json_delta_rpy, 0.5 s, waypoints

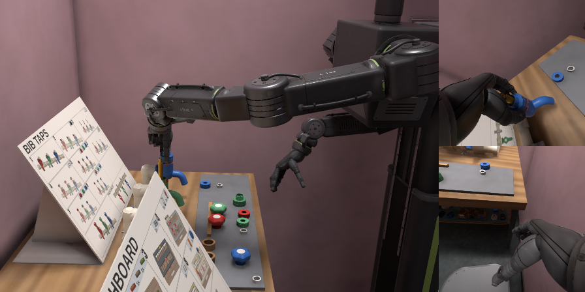R 207 -199 -25, -3 54 -84, 84 -44 -31, 81, tips 13 -10 103, 18 89 104, 3 90 105, -11 90 102, -24 88 86. L 588 -90 124, 1 2 -100, -3 100 2, 32, tips 16 -16 104, 21 -61 105, 5 -60 105, -8 -34 48, -18 -34 44. Camera 573 1099 570, -11 -94 -33, -99 10 3

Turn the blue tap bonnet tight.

{"right": {"position": {"x": -0.2, "y": -0.1, "z": 0.0}, "rotation": {"roll": -0.1, "pitch": 0.0, "yaw": 0.1}}, "left": {"position": {"x": -1.6, "y": 0.1, "z": -0.5}, "rotation": {"roll": -0.7, "pitch": 0.2, "yaw": 62.7}, "grip": 0.46, "thumb": {"thumb_x": -0.8, "thumb_y": 1.2, "thumb_z": 0.1}, "index": {"index_x": 0.0, "index_y": -2.0, "index_z": 0.0}, "middle": {"middle_x": 0.0, "middle_y": -2.1, "middle_z": 0.0}, "ring": {"ring_x": -0.3, "ring_y": -0.2, "ring_z": 0.6}, "little": {"little_x": 0.2, "little_y": 0.0, "little_z": 0.2}}}
